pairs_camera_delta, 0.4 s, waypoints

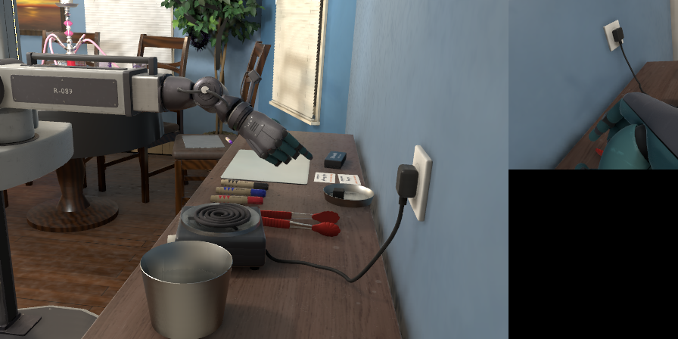R 102 -38 1035, 77 47 43, 28 36 -89, 15, tips 15 24 121, 16 71 123, 6 36 87, -9 31 78, -19 33 70. Camera 404, 3 -96 -29

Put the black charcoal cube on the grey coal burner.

position x=+44 y=+27 z=+87 rotation rx=-3.6 ry=+20.8 rz=+21.6 grip=+1 thumb thumb_x=+0 thumb_y=+0 thumb_z=+0 index index_x=+0 index_y=+1 index_z=+0 middle middle_x=+0 middle_y=+0 middle_z=+0 ring ring_x=+0 ring_y=+0 ring_z=-1 little little_x=+1 little_y=+0 little_z=+0
